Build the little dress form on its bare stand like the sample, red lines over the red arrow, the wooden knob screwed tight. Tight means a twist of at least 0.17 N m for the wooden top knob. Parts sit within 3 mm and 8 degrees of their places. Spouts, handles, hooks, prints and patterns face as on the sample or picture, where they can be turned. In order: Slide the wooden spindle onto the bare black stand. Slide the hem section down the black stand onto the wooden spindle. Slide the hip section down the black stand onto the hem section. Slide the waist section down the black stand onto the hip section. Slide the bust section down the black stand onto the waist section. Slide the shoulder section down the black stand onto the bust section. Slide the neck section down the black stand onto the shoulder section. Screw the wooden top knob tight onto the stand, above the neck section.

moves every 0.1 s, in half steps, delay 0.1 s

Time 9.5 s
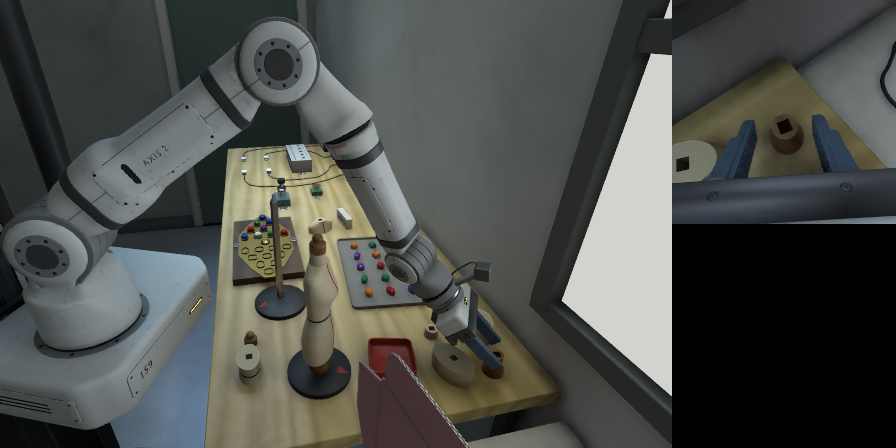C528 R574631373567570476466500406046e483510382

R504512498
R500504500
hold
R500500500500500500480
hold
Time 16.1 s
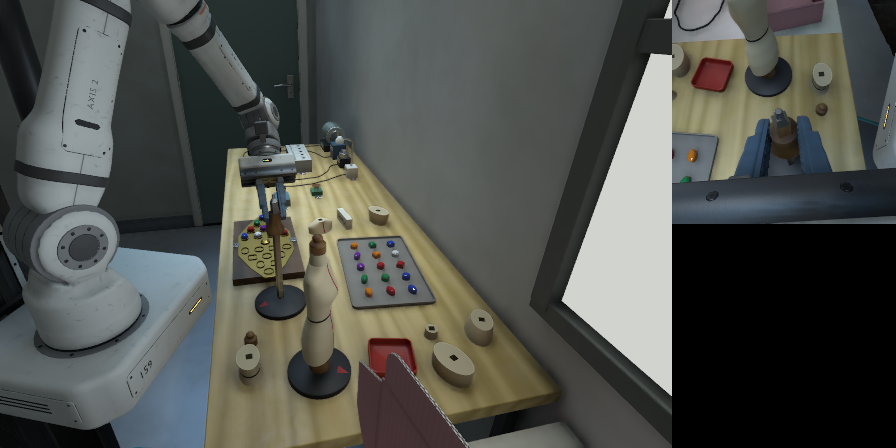C528 R472589418519569431404500473023e425477406

R500600502
R500600500
R500598500
R500592500
R500580500
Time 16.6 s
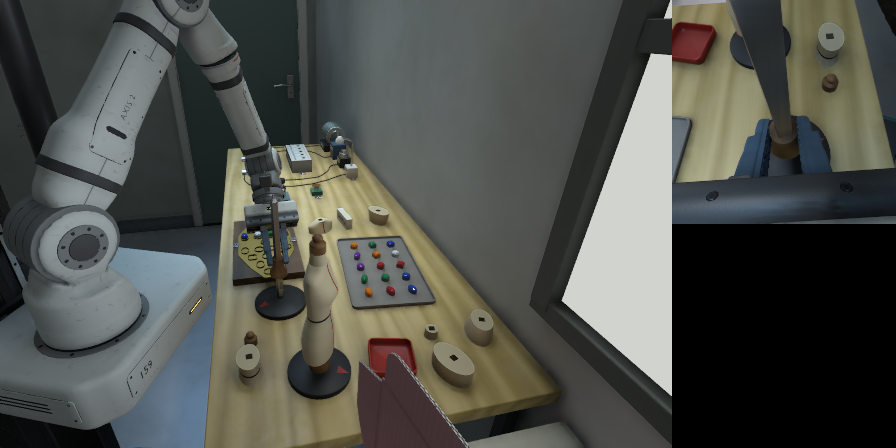C528 R472615418519569430404500473023e437489423

R500562500
R500544502
R500528502
R500516500
hold
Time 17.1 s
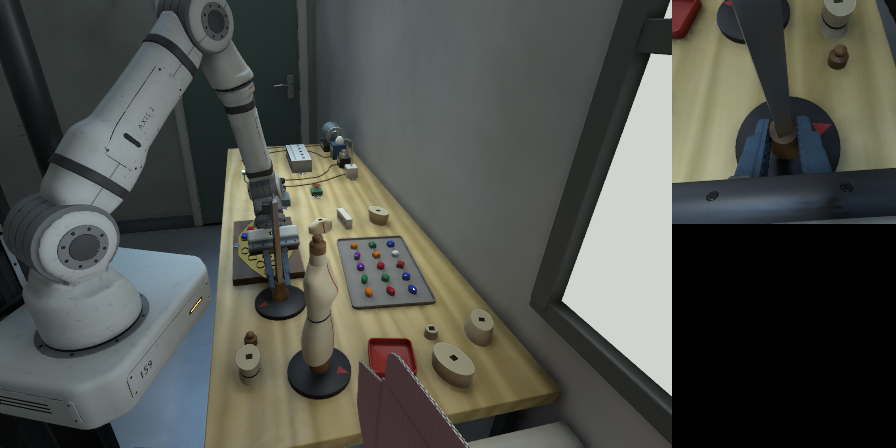C528 R472629418519569431404500473023e443499432

hold
R500500500
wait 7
R500500500500500500517
hold
hold
hold
hold
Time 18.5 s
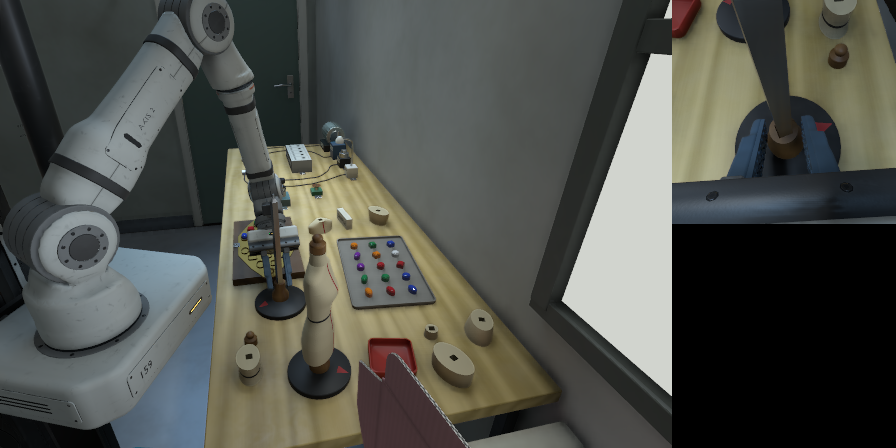C528 R472629418519569431404500473035e443500432

hold
R500500500500500500510
R499486512
R495468532502500500500
R500448548506504497500
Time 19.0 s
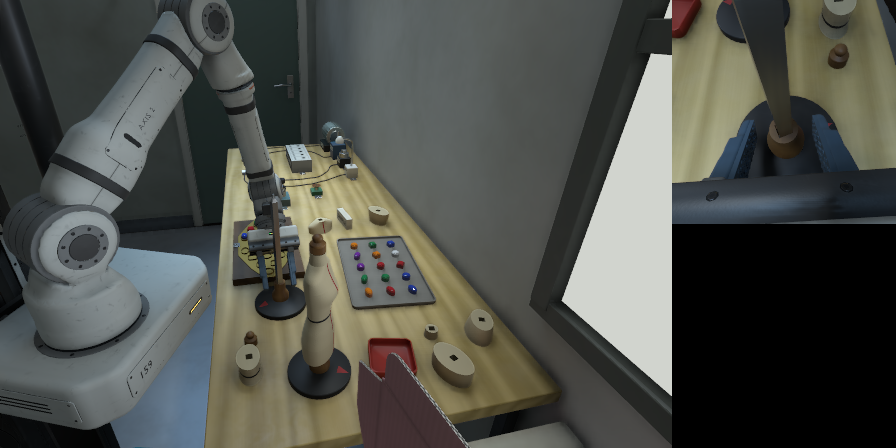C528 R472628419519569431404500473050e442499432

R513436553511512493500
R526442541511522491500
R534458523511530491530
R537474510511534491500
R538482500511536491500
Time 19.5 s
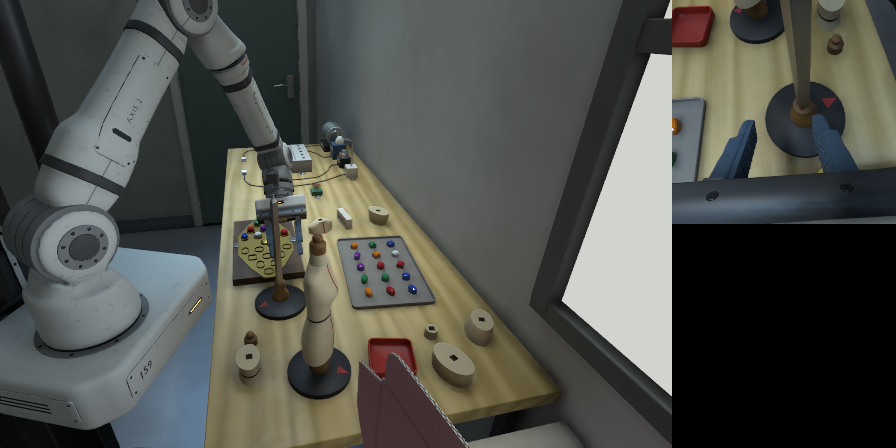C528 R476614430514574434401507487050e439493426

R537486493509538491500
R537490491509538493500
R537492487507536495500
R538494485507536495500
R538496483507536495500
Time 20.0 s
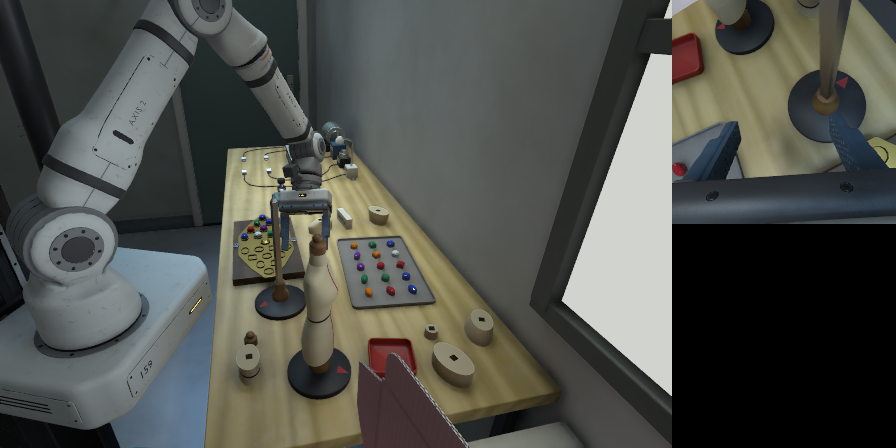C528 R486611428498579439403514522080e447493420

R538498481505538494500
R538498481505538494500
R536498481504538496500
R536500479504538496500
R536502477504538496500
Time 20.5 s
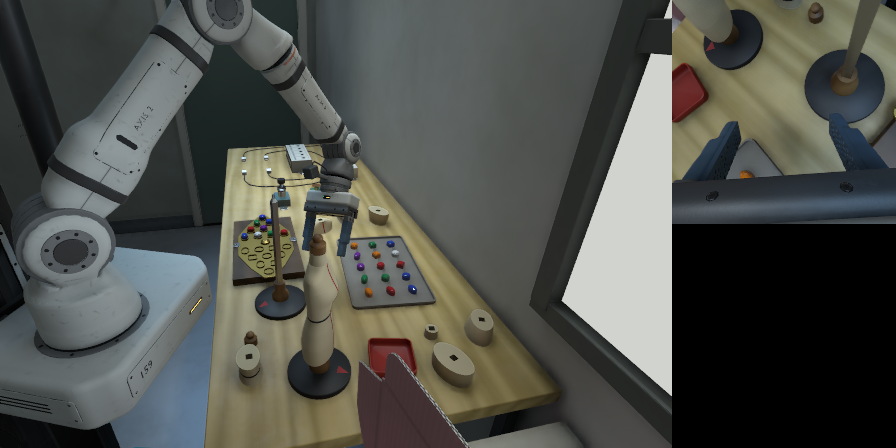C528 R496610424481582446417516554080e456495414

R536500477504536496500
R536500477504536498500
R536502475504538498500
R537504473504538498500
R537502473504538498500
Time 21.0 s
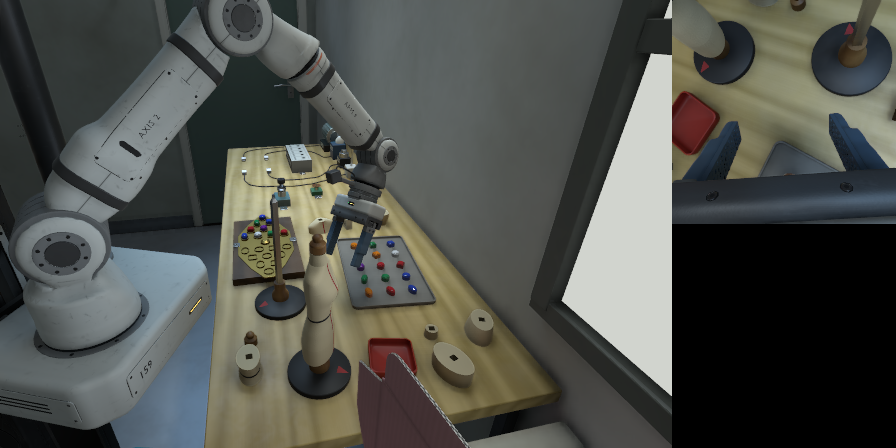C528 R506611418466585459441515579080e465499407

R537502473504538498500
R537502473504538498500
R537502471504538500500
R537502471504538500500
R537502469504538500500
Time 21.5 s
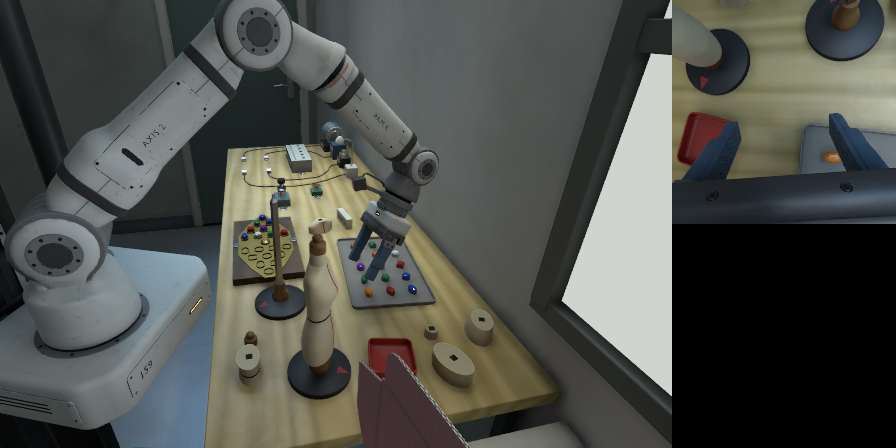C528 R515611411455586476472512595080e473503399

R537502469504536500500
R537502467506536501500
R537502467506538503500
R535502465506538503500
R537504465506538503500
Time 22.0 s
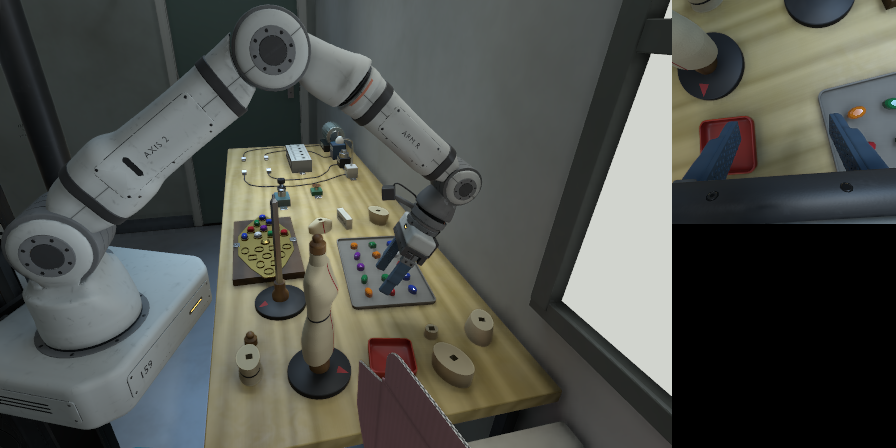C528 R525612402449586496506508599080e480508388

R538502463506538503500
R538504463506538505500
R538504461506536505500
R538504461508536505500
R540504460508536505500
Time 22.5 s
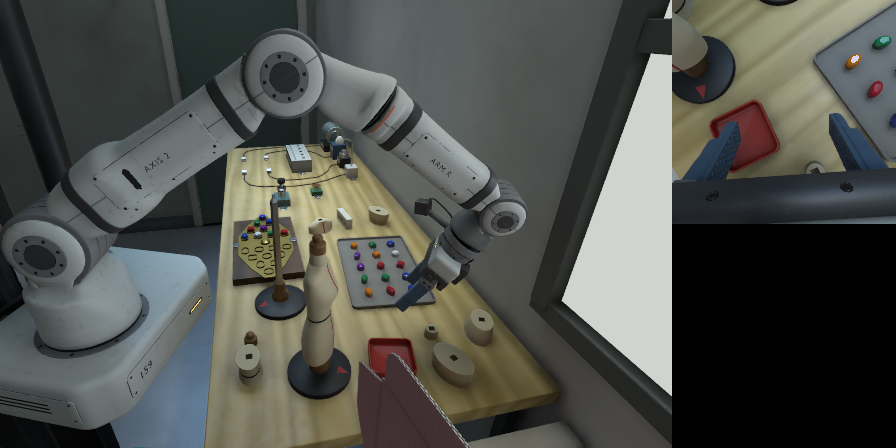C528 R535613392449584518540504592080e486514377

R540504458508538505500
R540506456508538505500
R540508454510536505500
R540512454511536507500
R540516454511536507500
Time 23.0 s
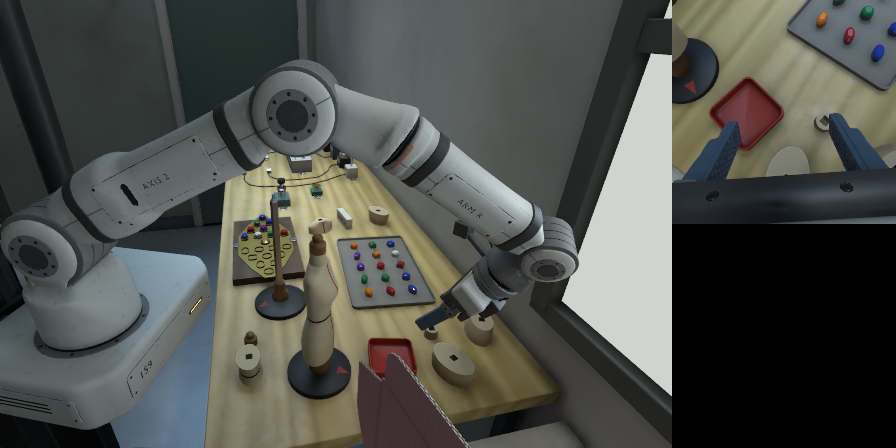C528 R546614381455579541568501573080e491522364

R541518452511536507500
R534530457511530507500
R525548470509520507500
R513544485504512504500
R505522494
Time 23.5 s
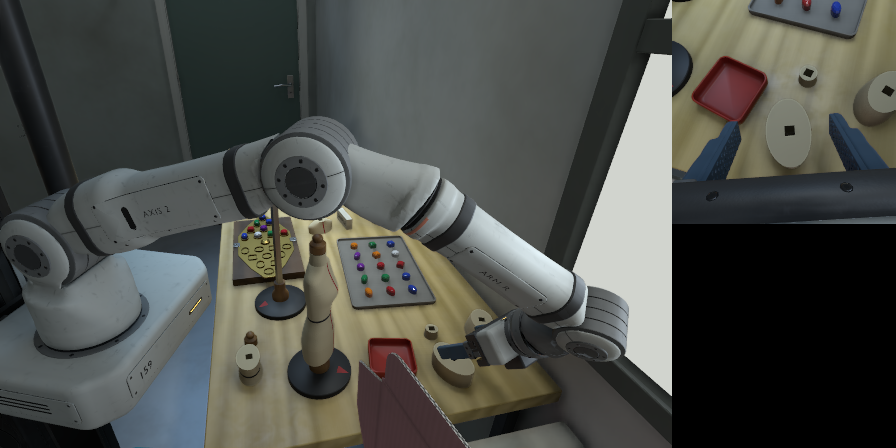C528 R556622370464571560586500552080e495537352

hold
hold
R500504502
R495520510502500498500
R490540517
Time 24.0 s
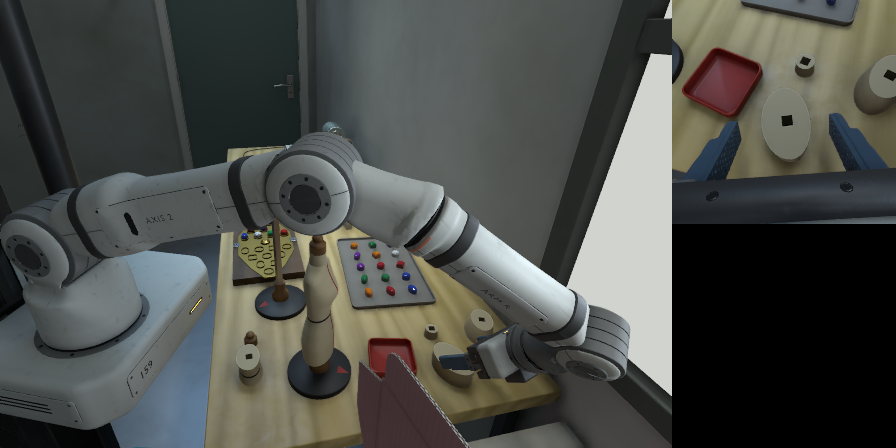C528 R556625369465571561587501550080e496539351

R490548521
R492546519500500500487
R493534513
R493524509
R495512506
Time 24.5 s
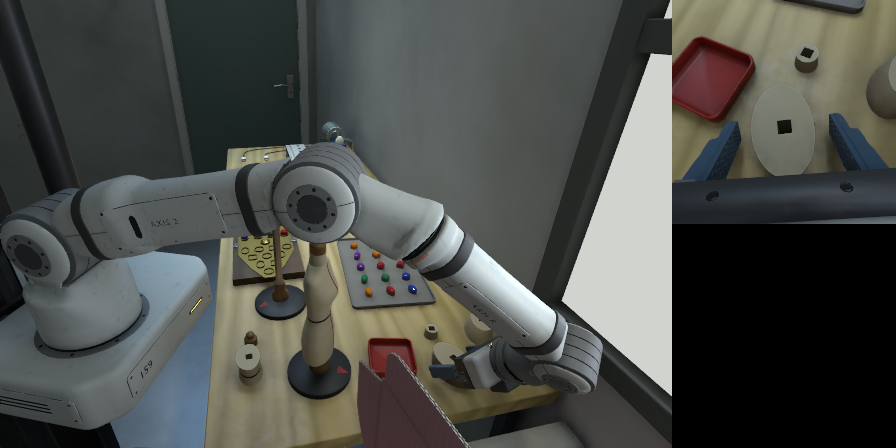C528 R554636374465571561587500550078e498543353

hold
hold
R500498500500500500480
R500500500
hold
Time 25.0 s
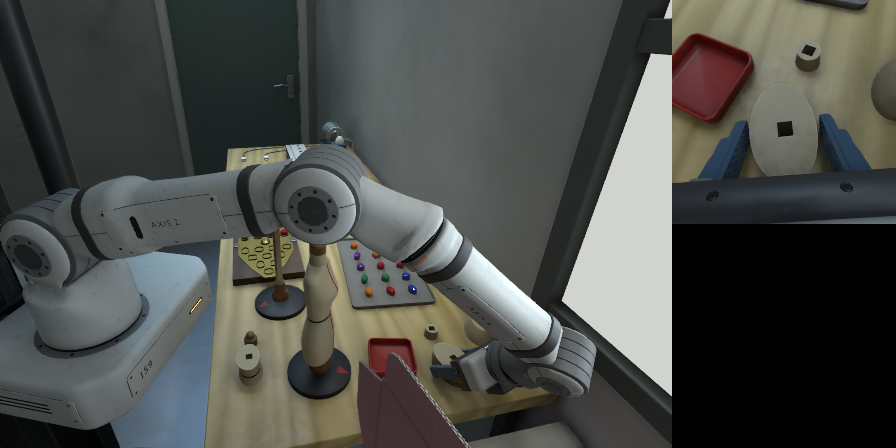C528 R553637374465571562587499550058e498543353

hold
hold
hold
R496470502500500500490
R489440505500498498500
R477420512497486494500
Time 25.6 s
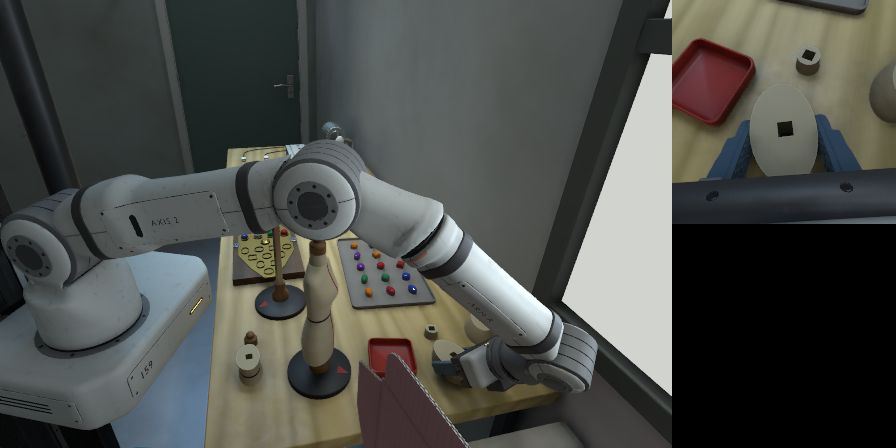C528 R553634375465571562587500550053e497542353

R466424515493474489500
R464436517491466487500
R464448515491464487500
R464454515493464489500
R464456515493464489500
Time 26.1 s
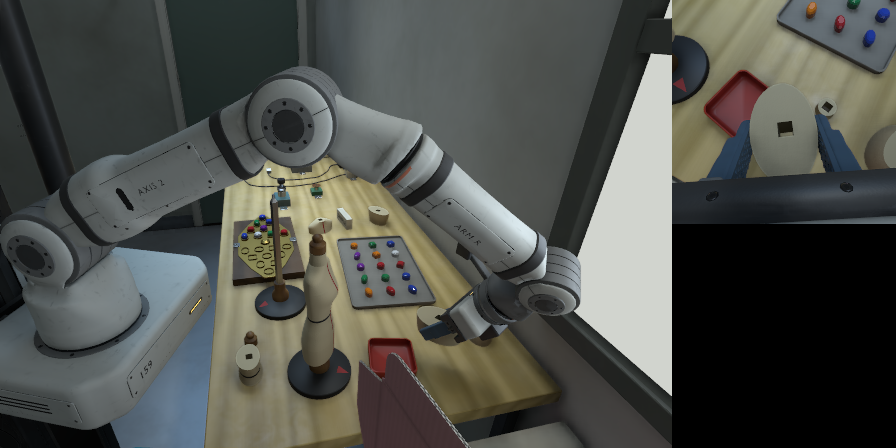C528 R545617378459578547571495570053e491523360

R462460517493462491500
R462460517493462491500
R462462517495462491500
R462464517495462493500
R462466517495462493500
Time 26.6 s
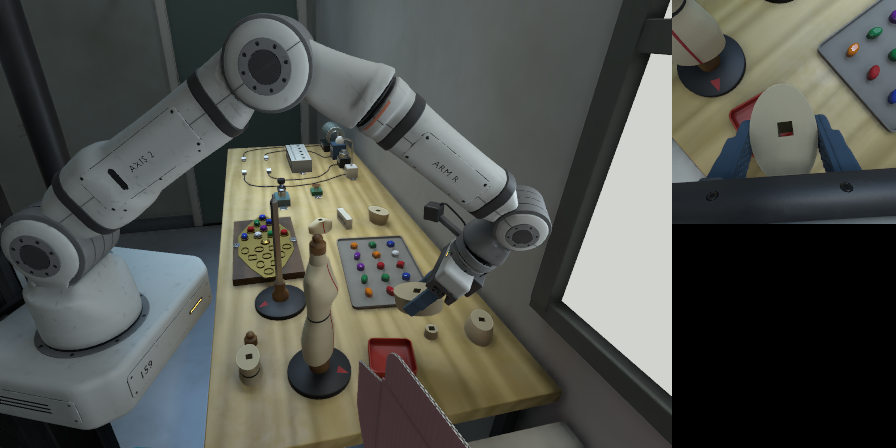C528 R535607383453584527543494590053e483510368

R464466519495462493500
R462466517494462495500
R462468517494462495500
R464468517496462496500
R464468517496460496500
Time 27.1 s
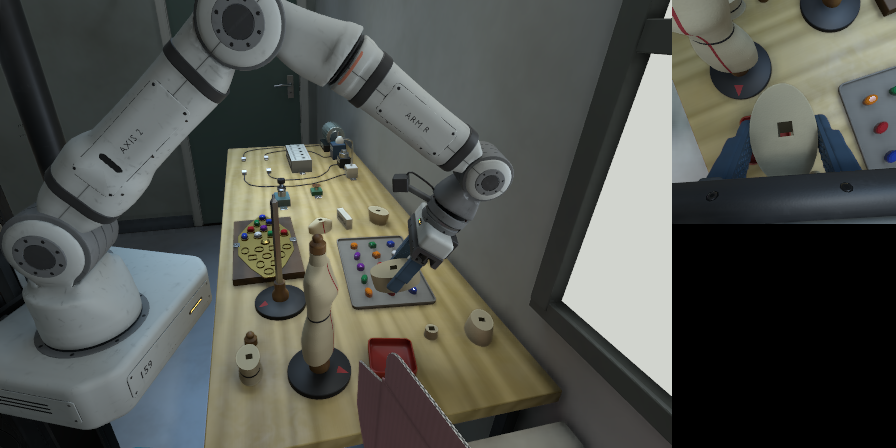C528 R525598387452588506509498600053e474499377

R464468515496460498500
R466470517494462497500
R468470517494462497500
R468470517496462498500
R466470515496462498500
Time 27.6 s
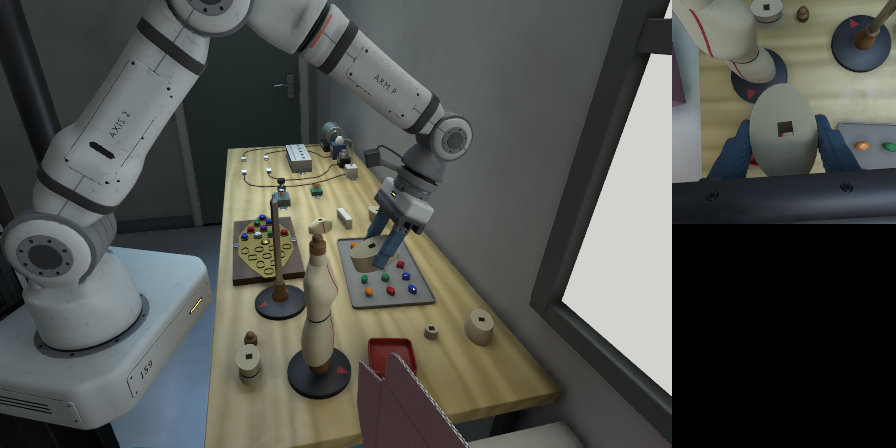C528 R517590391456589486473502596053e464491383

R468470515496462500500
R468470517494462499500
R468472517494462499500
R468472515496460500500
R470472515496460500500
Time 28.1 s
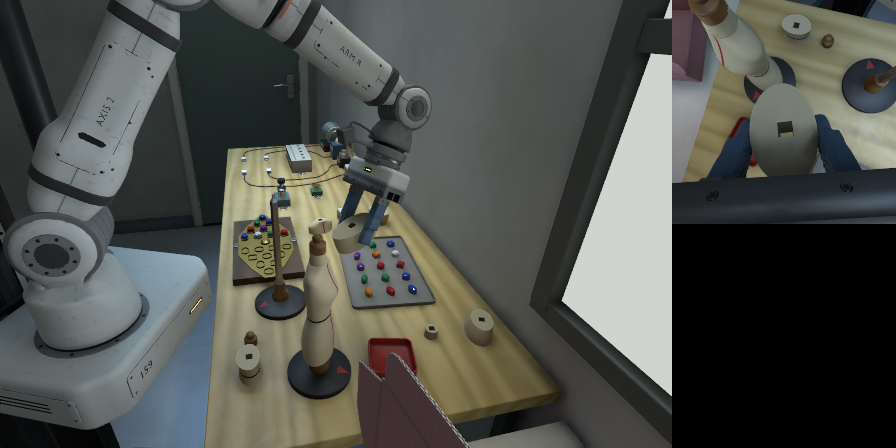C528 R508583396466588468441506581053e453484388

R472472516494462499500
R470474517494462501500
R470474517494462501500
R470476517494462501500
R470476517494462501500
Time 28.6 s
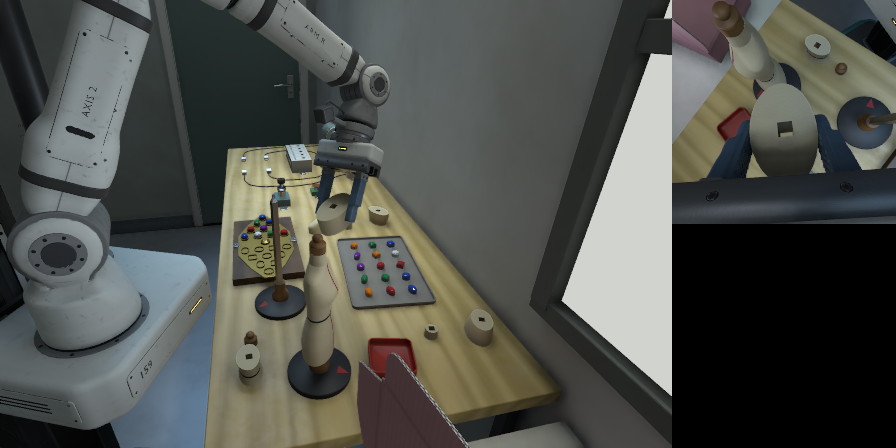C528 R501576400479586454417509554053e441478391

R472478517494462501500
R472478517494462501500
R472480517492462501500
R472482517492462503500
R472484519492462503500
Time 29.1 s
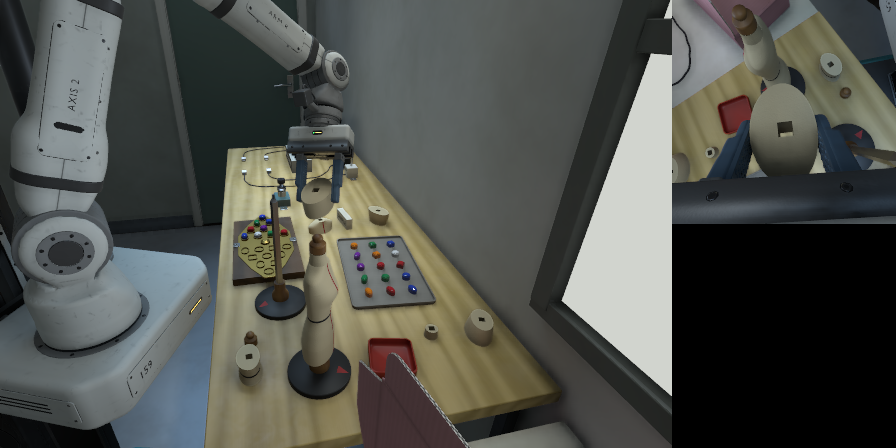C528 R493570405497583444403511521053e430475391

R472486519492462503500
R472486519492462503500
R472488519490464503500
R472490519490464503500
R472492519490464503500
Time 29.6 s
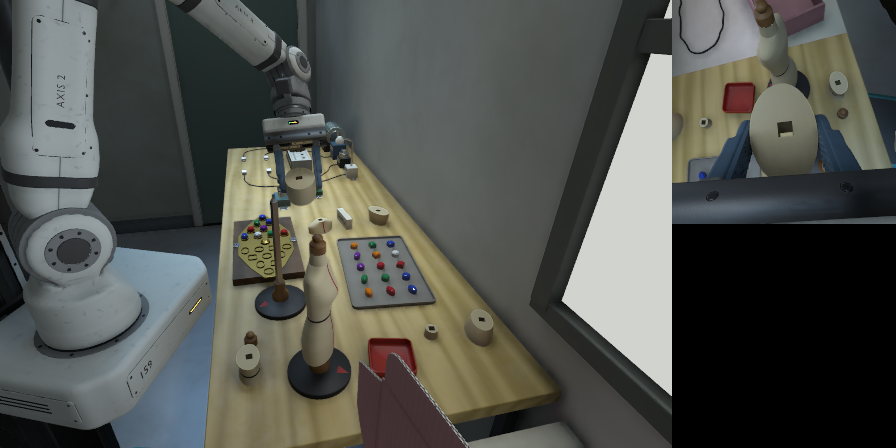C528 R486567410515578439401508486053e421472390

R472494519490462503500
R470498521487462505500
R468502523487466505500
R463506527489474505500
R462510525492480503500
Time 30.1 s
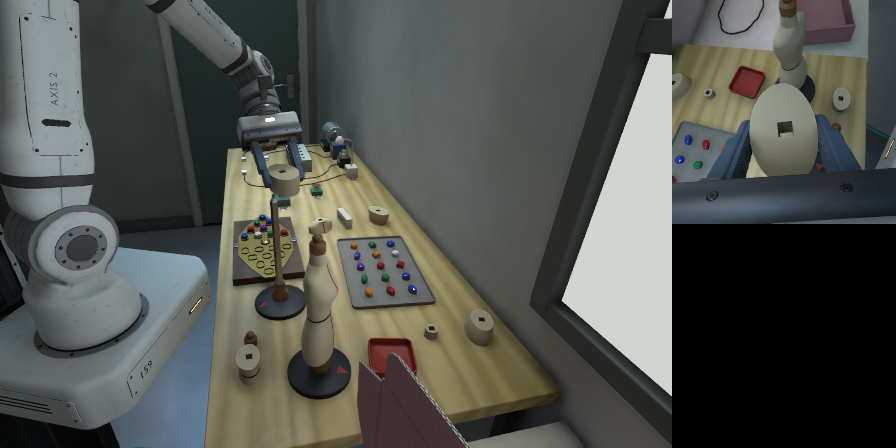C528 R478566416533572439411502454053e414471388

R474508516
R489504505
R500500500500500500500
hold
R500500500
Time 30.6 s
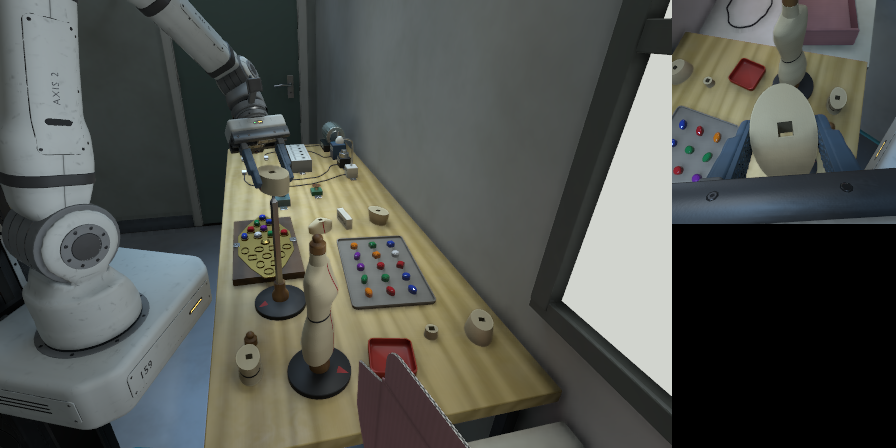C528 R474567419536571439414499448053e413471389

R500510500
R500518498
R498524500
R498524500
R500524500
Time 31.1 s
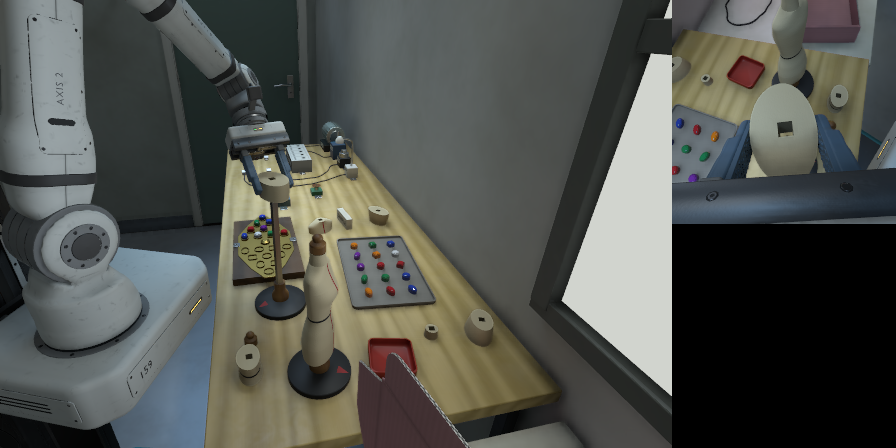C528 R473571418536571439414499448053e414471391

R500524500
R500530500
R500538500
R500552500
R500568500
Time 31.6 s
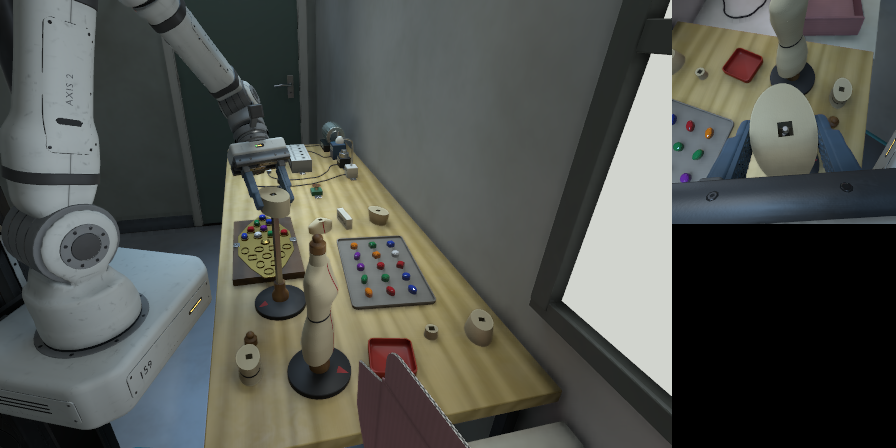C528 R473580418536571439414499448053e417473396

R500584502
R500594502
R500600500
R500600500
R500592502
